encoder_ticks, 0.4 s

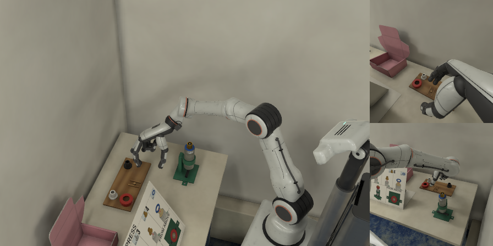R joints 17 27 95 38 64 -77, 673 17 164, -18 45 -87, 94 35 -1, 72, tips 21 20 176, 33 113 178, 9 113 177, -14 57 94, -31 56 84. Torso joints 503. Base. Camera 24 1007 1593, 31 -63 -71, -88 -47 3
2240,2354,3134,2478,2778,1168,72,21,20,176,33,113,178,9,113,177,-14,57,94,-31,56,84,503,0,0,2048

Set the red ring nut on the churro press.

2164,2442,3017,2404,2808,1090,72,22,20,176,33,113,178,9,114,177,-14,57,94,-30,55,85,503,0,0,2048
